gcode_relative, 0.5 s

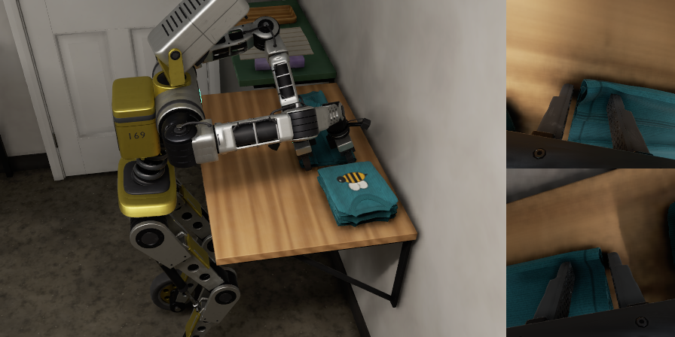R 578 20 17, 37 10 -92, 0 -99 -10, 38. L 436 20 17, 27 10 -96, 0 99 11, 38. Base. Camera 24 -1400 1186, 13 76 -63, 99 -17 0

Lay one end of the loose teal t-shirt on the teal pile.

T1 G91 G1 X-0.3 Y0.4 Z-1.0 A-0.1 B-0.3 C0.0 S34.6
T2 G91 G1 X0.2 Y-0.4 Z-1.6 A-0.1 B0.3 C0.0 S34.8
